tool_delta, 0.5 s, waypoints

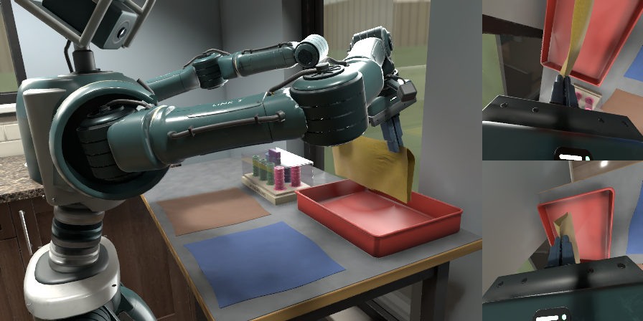R 303 199 760, 31 94 14, -86 34 -38, 2. L 227 199 931, 32 93 15, -85 36 -38, 2. Base. Camera 406, -2 27 96, 100 6 0

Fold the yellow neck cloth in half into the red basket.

R505461564512500501498 L505462564512500500498
